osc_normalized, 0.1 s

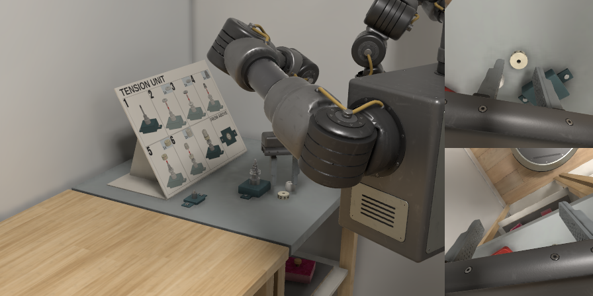R 306 -125 191, -10 -10 -99, -10 99 -9, 110. L 510 -41 48, 0 0 -100, 47 88 0, 42. Camera -559 951 637, 76 -57 -33, -60 -80 1

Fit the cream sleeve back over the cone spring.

[0.000, 0.000, 0.000, 0.000, 0.000, 0.000, -1.00, 0.000, 0.000, -0.008, 0.000, 0.000, 0.000, 0.23]
